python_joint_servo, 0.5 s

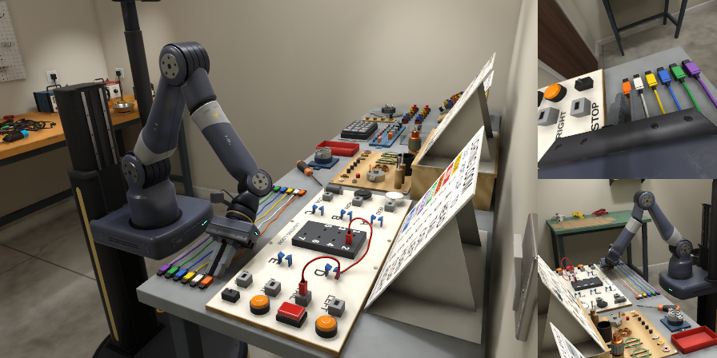R joints 6 41 101 -70 60 -45, 454 -222 17, -2 -82 -57, -100 2 0, 12. Torso joints 440. Base. Camera 924 -781 511, -46 81 -37, 88 48 -6
arm.servo_j([0.099, 0.716, 1.764, -1.218, 1.055, -0.785])
arm.gripper.move(0.012)
torso.move(0.440)
base.move(0.000, 0.000, 0.000)

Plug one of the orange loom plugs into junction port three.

arm.servo_j([0.096, 0.730, 1.737, -1.209, 1.060, -0.799])
